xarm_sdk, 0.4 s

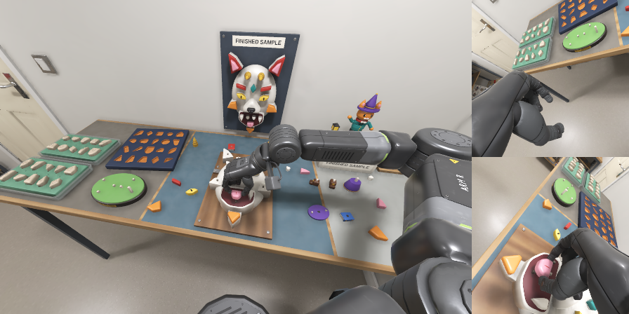R 379 -146 117, 1 0 -100, 51 86 0, 15, tips 15 26 124, 15 68 125, 6 45 63, -10 43 56, -22 42 51. L 273 419 225, 0 0 -100, -100 0 0, 24, tips 15 -20 124, 15 -74 125, 6 -44 74, -10 -40 66, -21 -39 59. Base. Camera 88 -29 551, 69 -27 -68, -35 -94 1
right.set_servo_cartesian([378.6, -146.2, 117.0, 179.8, 0.3, 149.1])
right.set_gripper_position(133)
right.move_thumb(15.2, 26.5, 123.8)
right.move_index(15.4, 68.4, 125.0)
right.move_middle(6.5, 44.6, 62.7)
right.move_ring(-9.7, 43.2, 55.7)
right.move_little(-21.9, 41.9, 51.2)
left.set_servo_cartesian([272.7, 419.0, 224.8, -180.0, -0.1, -90.0])
left.set_gripper_position(217)
left.move_thumb(14.9, -19.5, 124.2)
left.move_index(15.2, -74.3, 125.1)
left.move_middle(6.3, -43.7, 74.3)
left.move_ring(-10.0, -40.0, 66.0)
left.move_little(-21.4, -39.1, 59.4)
base.move(0.0, 0.0, 0.0)

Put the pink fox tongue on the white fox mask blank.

right.set_servo_cartesian([378.5, -146.4, 89.8, 179.9, 0.4, 149.8])
right.set_gripper_position(0)
right.move_thumb(15.7, 34.9, 122.2)
right.move_index(16.5, 59.9, 123.0)
right.move_middle(6.5, 44.8, 63.0)
right.move_ring(-9.8, 43.4, 55.5)
right.move_little(-21.6, 41.9, 51.2)
left.set_servo_cartesian([272.8, 418.8, 224.8, -179.9, -0.1, -90.0])
left.move_thumb(14.6, -19.5, 124.2)
left.move_index(15.6, -74.1, 125.2)
left.move_middle(6.3, -43.7, 75.0)
left.move_ring(-10.0, -40.0, 65.3)
left.move_little(-20.7, -38.6, 59.5)
